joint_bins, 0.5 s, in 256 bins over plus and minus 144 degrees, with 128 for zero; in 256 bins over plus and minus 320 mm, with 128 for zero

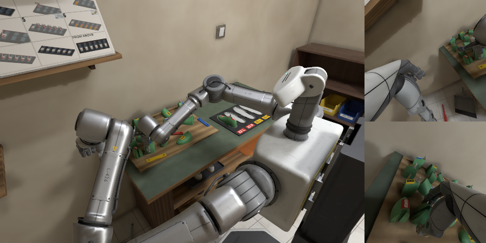R joints 100 10 -95 82 70 -88 125, 665 144 45, 0 0 -100, 86 -51 0, 50, tips 13 18 134, 25 84 135, 6 84 136, -11 43 71. L joints 28 79 9 129 78 -98 45, 520 430 249, 0 0 -100, -100 0 0, 104, tips 9 10 133, 25 -112 135, 7 -113 135, -11 -113 131. Torso joints 586. Base. Camera -76 597 761, 60 -58 -56, -70 -71 -3

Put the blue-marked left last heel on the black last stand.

128 128 128 128 128 128 128 93 128 131 128 128 125 128 128 125 128 128 128 128 128 128 128 128 128 128 128 255 128 128 128 128 128 128 128 128 128 128 128 128 128 128 128 128
